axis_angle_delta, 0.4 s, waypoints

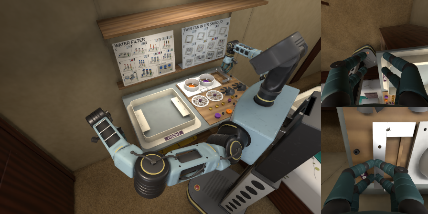R 446 -626 77, 0 0 -100, 38 93 0, 0, tips 19 -5 129, 19 6 131, -19 7 131, -19 -5 130. L 455 443 179, -9 -15 -98, 86 -50 0, 33, tips 19 25 131, 19 -24 131, -19 -24 131, -19 24 131. Base. Camera 27 557 828, 51 -47 -72, -72 -70 -6

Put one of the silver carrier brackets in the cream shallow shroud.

right position: -2.7 9.6 6.1; rotation: 0.77 0.63 0.08 0.1; thumb: 0.0 2.8 -2.1; index: 0.0 -4.3 -4.1; middle: 0.0 -4.3 -4.1; ring: 0.0 4.2 -4.1
left position: -0.1 0.1 0.0; gripper: 3.3; thumb: 0.0 0.0 0.0; index: 0.0 0.0 0.0; middle: 0.0 0.0 0.0; ring: 0.0 0.0 0.0
base: 0.0 0.0 0.0
